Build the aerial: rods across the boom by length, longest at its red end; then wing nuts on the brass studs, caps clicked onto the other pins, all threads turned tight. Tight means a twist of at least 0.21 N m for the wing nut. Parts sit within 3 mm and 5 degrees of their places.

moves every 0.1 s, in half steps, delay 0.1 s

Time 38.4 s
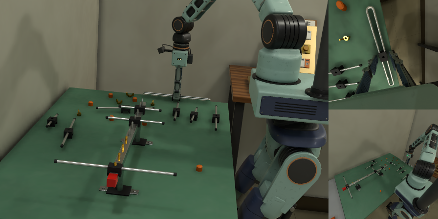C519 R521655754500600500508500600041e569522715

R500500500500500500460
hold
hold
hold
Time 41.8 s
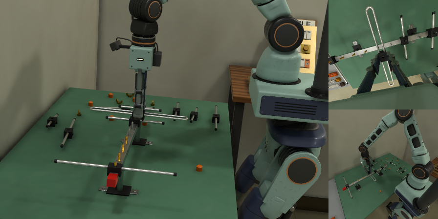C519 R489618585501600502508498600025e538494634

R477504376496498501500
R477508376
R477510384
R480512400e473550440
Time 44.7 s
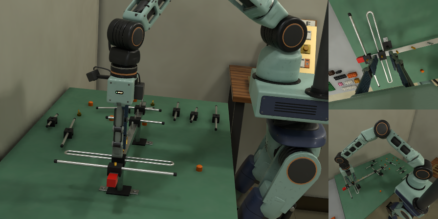C519 R481625551500600500511500599042e527511613

R478464603500526500500e515456566
R482476614500530500500e515460570
R488486623500534500500
R494492624500534498500
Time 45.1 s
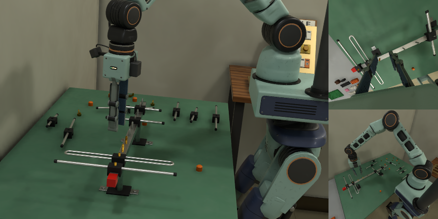C519 R477619575499600500533501594042e531501627

R501498627502534498500
R509502623502534500500
R518506621502534500500
R526508619500532500500
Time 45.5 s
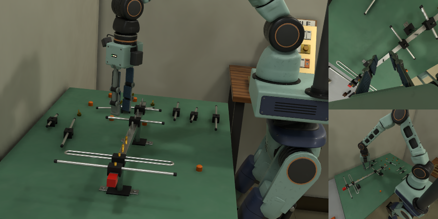C519 R479619602500600500556500583042e538494638

R532510620500534500500
R538512619502534500500e536478543
R547514612502532500500
R553516611502532498500
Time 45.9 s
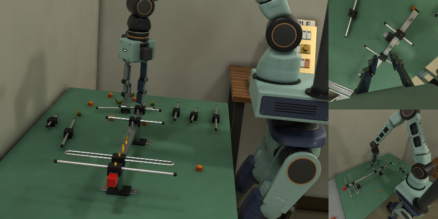C519 R488622628499600500575501566042e547489648

R558516606500532498500
R564520605500532500500
R571520601502530500500
R574520596502530500500
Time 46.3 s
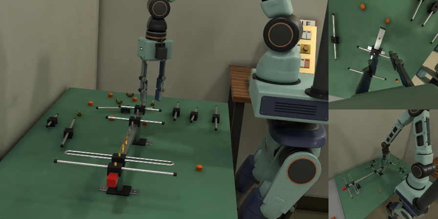C519 R501626650500600500588501547042e554485654

R578522593502530500500
R581524589502528500500
R584524586502526498500
R588524585502526498500
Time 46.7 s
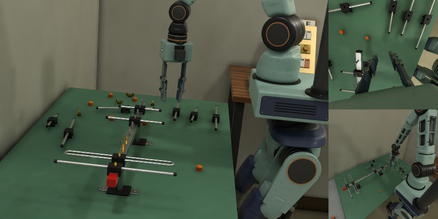C519 R519631670500600500596500527042e561484660

R589526581500526500500
R593528578502526500500
R594528576502524498500
R596528573502524498500
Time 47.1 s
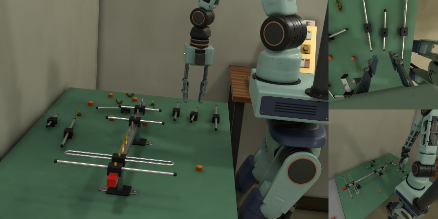C519 R539637687500600500600500508042e566485670

R590528566502522500500
R580526556502518500500
R560518540502514498500
R541512526502508498500
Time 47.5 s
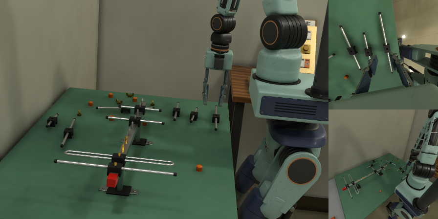C519 R556643699499600500600501493042e572488681

R517506513502504498500
R505502503
hold
hold
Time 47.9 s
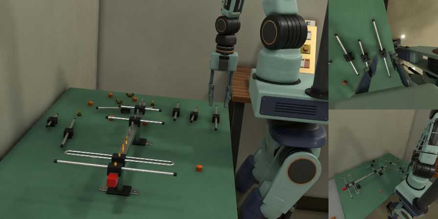C519 R558643701500600500600500491042e572488682

R497530495500498500500
R495558489
R494558493
R498542498
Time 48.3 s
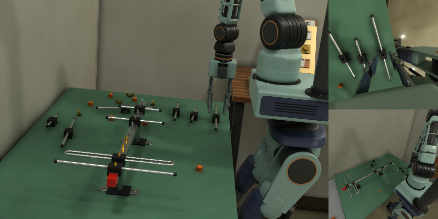C519 R558653699500600500600500492042e565495689

R500524500
hold
hold
hold
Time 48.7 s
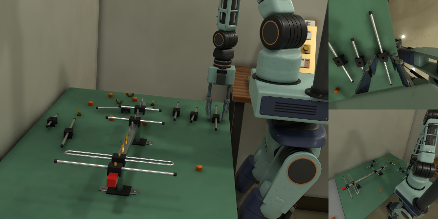C519 R558656699500600500600500492042e563498691

R500500500500500500460
R500500500500500500460
R500500500500500500460
R500500500500500500465
hold
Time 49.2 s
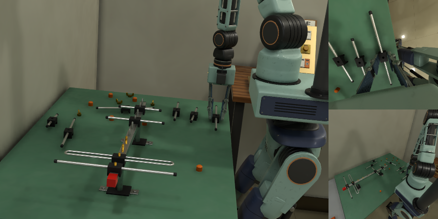C519 R558656699500600500600500492025e563498691

hold
hold
hold
R485472489500496500500
R468446476500492500500
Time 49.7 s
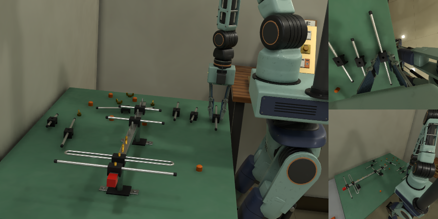C519 R556654699500600500600500493025e563496689

R443436457500484500500
R424438441500478500500e503456420
R411442431500476500500e502464424
R410450428498474500500e500474433
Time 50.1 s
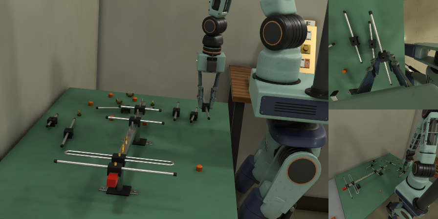C519 R541640687501600501600499508025e564486671

R409456422498472500500e497482441
R410460417498470500500e498488451
R412462415498470502500e493492459
R416466414497470503500e488496466
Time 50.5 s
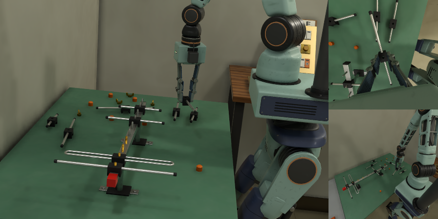C519 R522630670501600501596499529025e562483659

R416468408496468501500e483500469
R422470407498468500500e480504474
R425472402500466500500e476506475
R431474399498466500500
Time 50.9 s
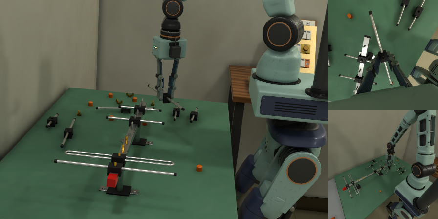C519 R505624649501600501585499552025e558483652

R434476394498466500500
R440480392498464500500
R445482387498462502500
R450484382498462502500
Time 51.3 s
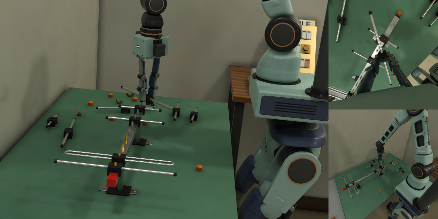C519 R492619625500600500568499573025e550486646

R458488382500464500500
R465490379500462500500
R473496379498462500500e459528464
R478500374498462500500e459532462
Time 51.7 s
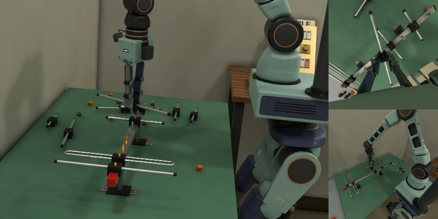C519 R484617599501600501545499589025e541492637

R487506376498464502500e459536454
R495510376498464502500
R501514383498466500500
R504518399500470500500
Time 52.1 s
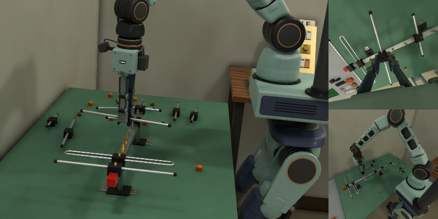C519 R482619572500600501519499598025e533500626

R506516425498478500500
R506512452498486500500
R504506479
hold
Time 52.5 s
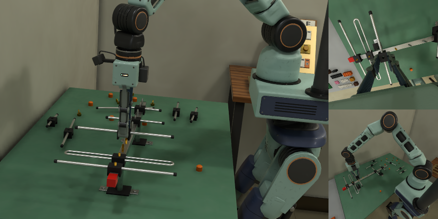C519 R483622560500600500508500600025e530505619

hold
hold
hold
hold
R498520500500498500500
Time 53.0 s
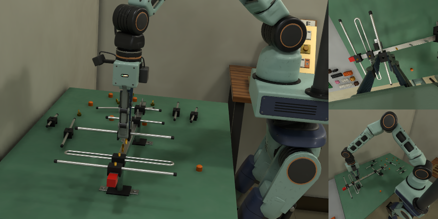C519 R484622560500600500508500600025e530505619

R496538501
R498542498
R500532500
R500532500
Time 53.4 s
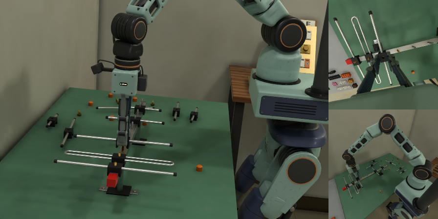C519 R483629560501600500507500600025e527508618

R500532500
R500520500
hold
hold
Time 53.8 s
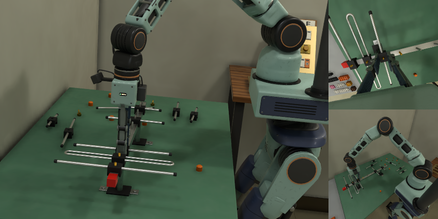C519 R483633560500600500507500600025e526510617

R500504502500500500513
hold
hold
hold
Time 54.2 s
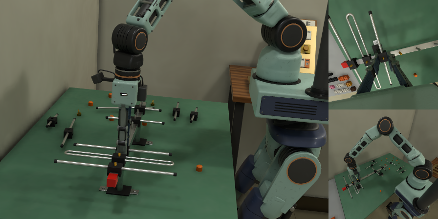C519 R483633560500600500507500600035e526510617

hold
hold
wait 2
R498478502500500500504
R494456510500504500500
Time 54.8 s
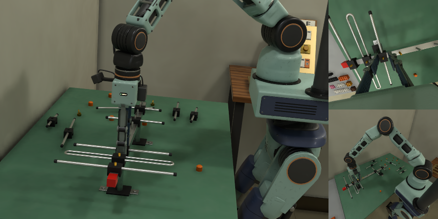C519 R483632560500600500507500600041e526509617

R479450533500520500500e510478528
R460466562500534500500e504484538
R443486586500546500500e496492540
R436504598500556500500
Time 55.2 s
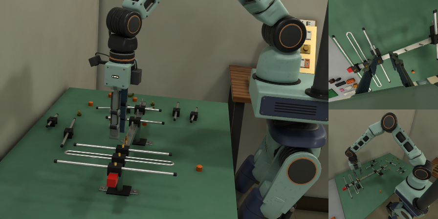C519 R475624573500600500530500595042e528505624

R434516602500558500500
R433524605500558500500
R432528603500556500500
R432530603500556500500
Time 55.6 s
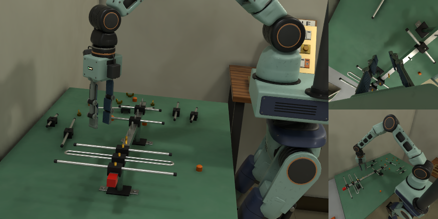C519 R461629595500600500567500574042e524509632

R434532602500556500500
R434534602500556502500
R436534600500554502500e468544534
R434536600500556502500e469552535
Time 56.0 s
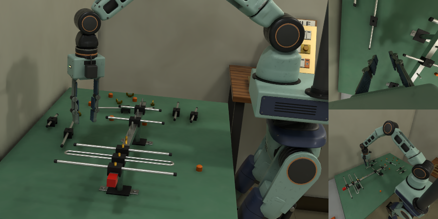C519 R446636617501600500592499539042e517518639

R439534593500552502500e472554529
R447530583500546502500e475552524
R460520560500532502500e482538518
R474512539502520502500e488526511
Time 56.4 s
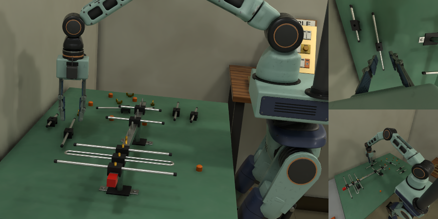C519 R435643635501600499600500506042e511529645

R488506519502510502500e495512503
hold
hold
hold
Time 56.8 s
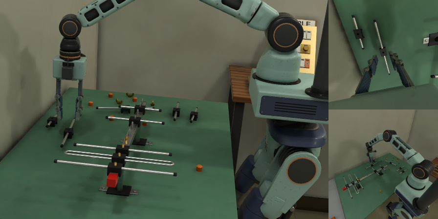C519 R433644637500600500600500502042e510531645

R500530500500500500500
R502558500
R502564500
R500544498
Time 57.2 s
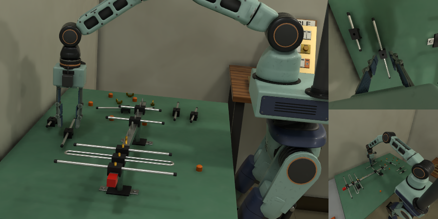C519 R433653637500600500600500502042e508536645

R500522500
R498506500
hold
hold
R502500500500500500460
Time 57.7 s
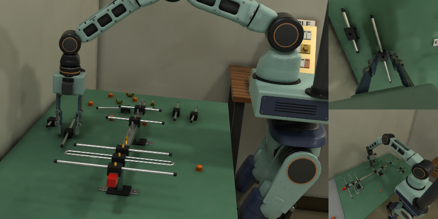C519 R433656637500600500600500502042e508539645

R502500500500500500460
R500500500500500500460
hold
hold
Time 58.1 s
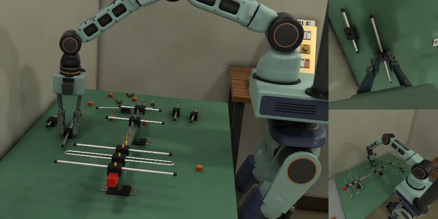C519 R433656637500600500600500502025e508538645

hold
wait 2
R510472488500492500500
R523444473500482500500
R540424450500468500500
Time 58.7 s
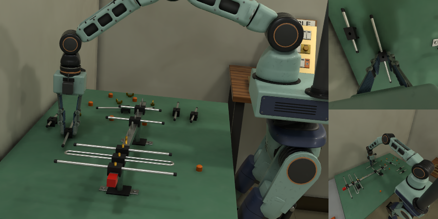C519 R435652635500600500600500506025e510532644

R557424432500456498500
R564428420502448498500
R569434415502442498500
R573440412500440498500e542438487
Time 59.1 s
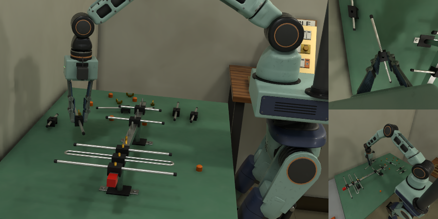C519 R447636621499600501592501539025e519514639

R574446410500440498500e542446487
R574454408500440498500e537456482
R574460406500438498500
R576466406502438498500
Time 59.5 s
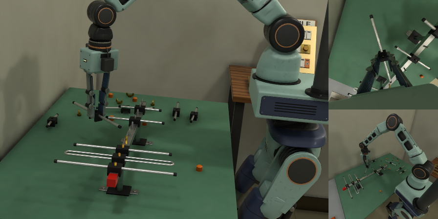C519 R463625601499600500565501576025e528503635

R576474408502438498500
R572486410500440498500
R564496420500446498500
R548504440500460498500
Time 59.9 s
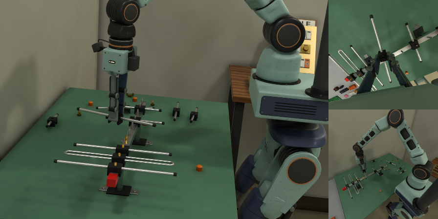C519 R479620581499600500524500597025e533499629

R531506463500476498500
R515504482498488498500
hold
hold
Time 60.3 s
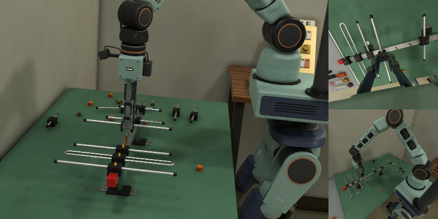C519 R485621574500600500507500600025e533499627

hold
R498522502
R497540503500502500500
R496544501
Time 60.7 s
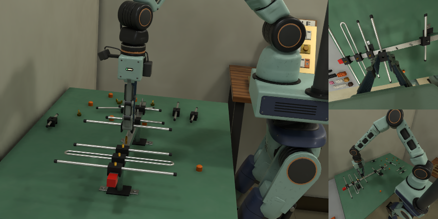C519 R485624574500600500507500600025e531501627

R498534500e483518496
R500532502e485516497
R500532500e487516495
R500522500
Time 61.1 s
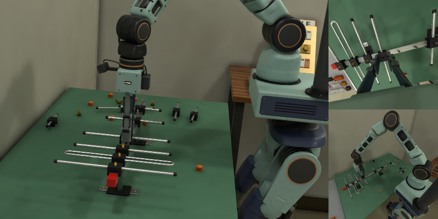C519 R485632574500600500508500600025e528505626

hold
hold
R500504500500500500513
hold
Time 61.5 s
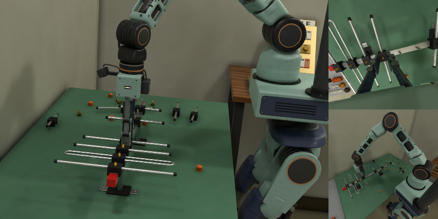C519 R485633574500600500508500600025e528505625

hold
hold
hold
hold
R499476504500500500504
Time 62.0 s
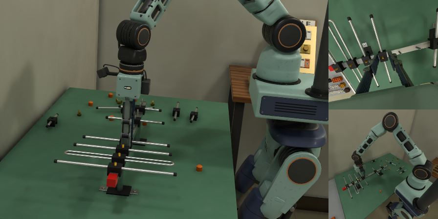C519 R485633574500600500508500600037e528505625

R499450513
R497440542500498500500
R494450575500494500500
R492468602500494500500
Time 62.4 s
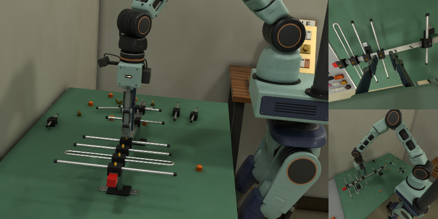C519 R484624580500600500507500600042e534498632

R489482619502494500500
R491496625502492500500e519484569
R491504625500492500500
R491510625500492500500
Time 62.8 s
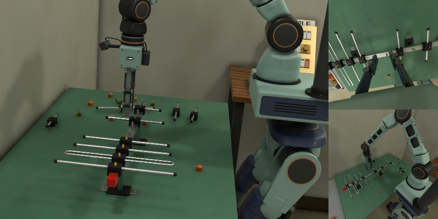C519 R482621606499600500501500600042e539494647

R490514623502492498500
R490518621502492498500
R488520623502494500500
R490522621502494502500
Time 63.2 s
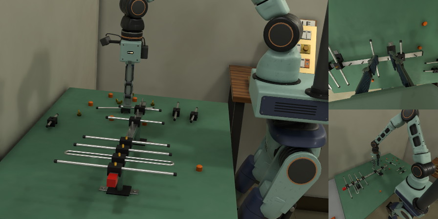C519 R480624633500600499495501600042e541495660

R490524621502492502500e504518563
R490526621502492500500
R490528621500492500500
R491530619500492500500
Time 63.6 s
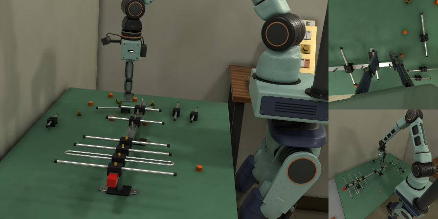C519 R477629660500600500489500599042e541500674

R492532621502494500500
R489534619502494500500
R490536615502492502500
R491536610502492502500
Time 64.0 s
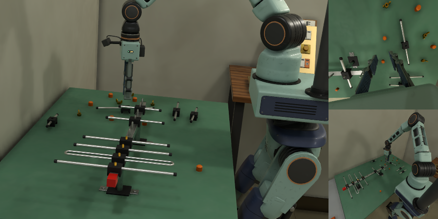C519 R475637686501600499484501599042e541509686

R493534598500494502500e501548553
R493526571500496500500e503538540
R497516544e500522520
R498508519e499508506
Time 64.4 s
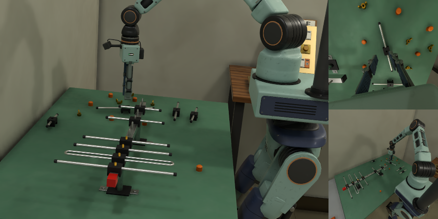C519 R474643704500600499480501598042e541517695

R499504506502500502500e498502500
hold
hold
R499528494
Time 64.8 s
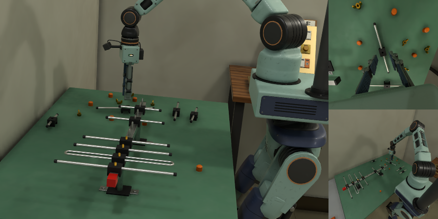C519 R473644706500600500480500598042e541517695

R499554494
R499558496
R500542500
R500522498
